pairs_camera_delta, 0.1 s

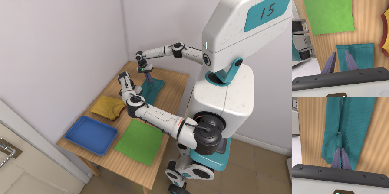R 42 -130 1263, 35 73 59, -85 0 52, 4. L -31 66 1036, 40 73 56, -83 4 55, 35. Base. Camera 1662, -1 -68 -74

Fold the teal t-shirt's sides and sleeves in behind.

R: position x=+0 y=+0 z=+0 grip=+2 | L: position x=-7 y=-12 z=-4 rotation rx=+1.7 ry=-2.9 rz=+2.6
